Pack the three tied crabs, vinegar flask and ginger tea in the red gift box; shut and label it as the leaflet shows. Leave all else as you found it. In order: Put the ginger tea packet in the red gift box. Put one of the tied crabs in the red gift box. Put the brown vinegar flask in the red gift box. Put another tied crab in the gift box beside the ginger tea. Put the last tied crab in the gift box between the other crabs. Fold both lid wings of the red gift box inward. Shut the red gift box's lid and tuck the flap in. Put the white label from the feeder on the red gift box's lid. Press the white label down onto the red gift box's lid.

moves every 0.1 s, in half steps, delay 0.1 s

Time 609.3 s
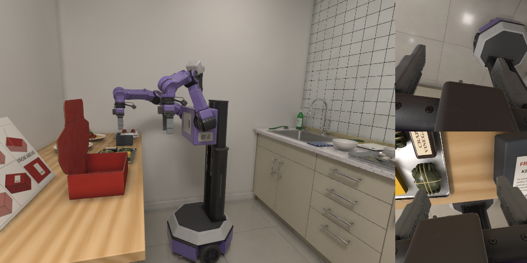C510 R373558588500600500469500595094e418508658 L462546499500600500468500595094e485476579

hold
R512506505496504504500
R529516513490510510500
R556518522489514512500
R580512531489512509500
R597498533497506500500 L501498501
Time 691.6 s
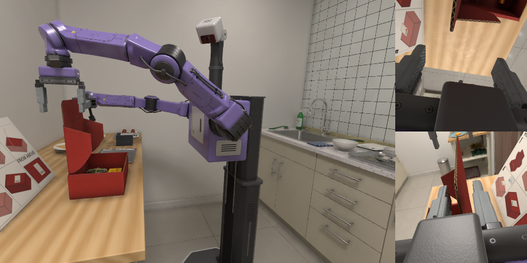C510 R372515470526509404404503474018e427516570 L393516413500600500597500526094e475478408

hold
hold
R500498500500500503500
R509500503496500513500
R517500505492500526500
R530502509489500541500
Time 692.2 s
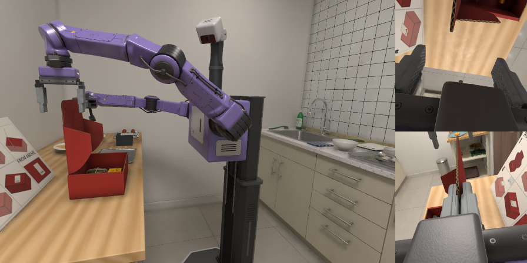C510 R373515470526509404403500474006e427516571 L392516413500600500597500526094e475478408

R536504511485498554500e518518542
R540508513484498561500e520524546 Le500500497
R540510513484500564500
R539514511483500566500
R536516511483500566500
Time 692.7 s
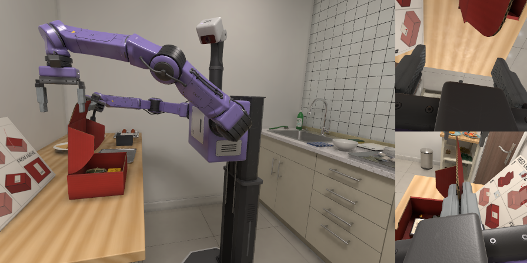C510 R381517472522508403412459476006e432519581 L393516413500600500597500526094e475478408

R534520510484500567500
R530522509483500566500
R524524506483500566500
R519524504483500566500 L499500504500500500489
R514524502484500564500 L498502526
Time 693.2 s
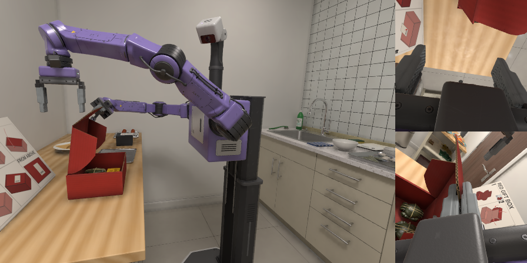C510 R389521475519504402445418486006e437525589 L393516413500600500597500526094e475478408

R510524501485500560500 L495506555499500501472
R507520501488502549500 L495506588
R504514501491502536500 L494508609500500503484
R503508500495500523500 L493516616500500503500
L492524608500500503496
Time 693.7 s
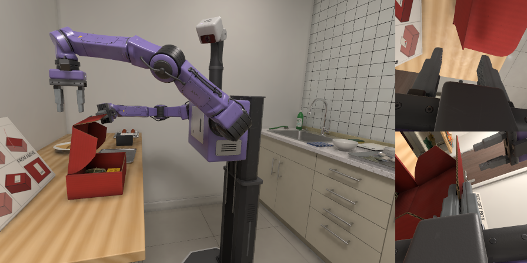C510 R391526475518501402481402496006e439530591 L392517424499600500597501526050e474477414

L494536577
L497540544
L499530518
hold
hold
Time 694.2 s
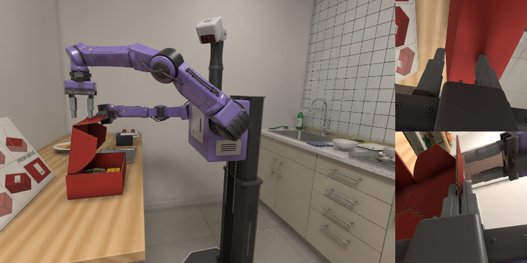C510 R391527475518501402488401497006e438531590 L390524443498600499597502526044e472478421

L501500499
hold
hold
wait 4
R500498500499502501514
hold
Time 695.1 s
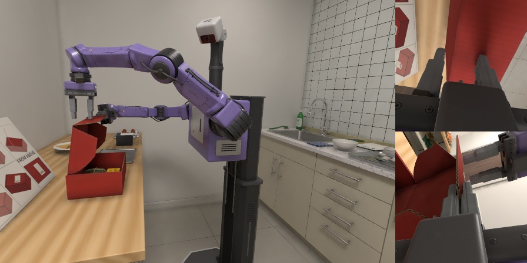C510 R391527475518501402487401497006e438531590 L390525443498600500597502526044e472478421

L501500499
R500502500501500501500 L501502499
R496502513
R493502537
R487500567500500500507 L504506498
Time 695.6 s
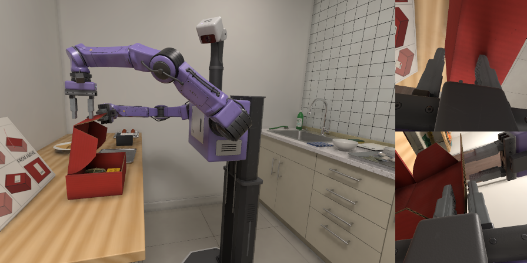C510 R391526476517501402488401497020e439530591 L391525443498600500596502526044e472478421

R483500591 L511516502499498501500
R482500593 L517528502499498501507
R484500578 L517534502
R490498551 L514536502499500504500
R494500524 L510538501497500506500
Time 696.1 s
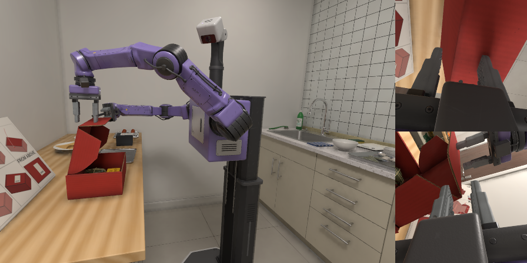C510 R388526495517501401488401497028e445529598 L394529444498600500596502527051e474475419

R497500506500498500503 L514540502496500510500e522482482
L526538508495500514500
L540538510495500520497
L550540514494500524500
L554546515491500527500
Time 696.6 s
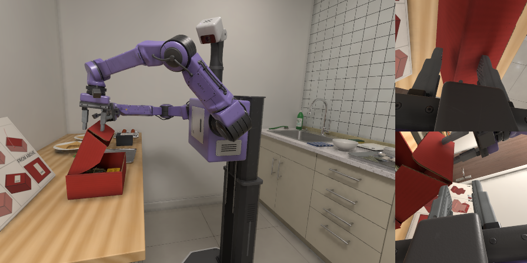C510 R387526497518501402488401497031e446529599 L400537446487599497595513527048e481469415

L551552515491500527500
L546558513491500527503
L540562513493500529500
L533560509492500526500
L526552508492500523500
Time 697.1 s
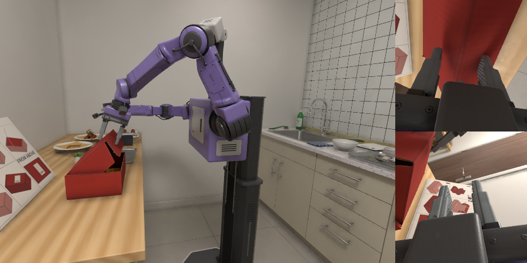C510 R387526497518501402488401497031e446529599 L412549449465593490590536526052e495459418

L517546505492500520504
L513544504494500519500e515494563
L510544501495500517500e508500559
L507546501496500516500e503504558
L509540503499500504504e490508526
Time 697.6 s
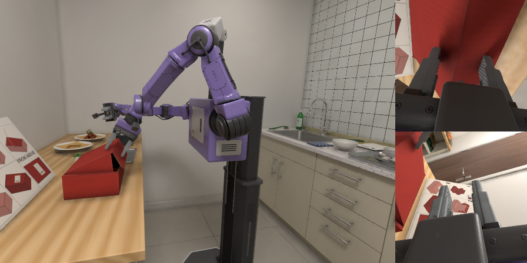C510 R387526497518501402488401497031e446529599 L416560450451586486583551524056e500457432

L514528505502500486500
L517516505509500470510
L517508502511500461500
L516508501513500457510
L514508502514500456500
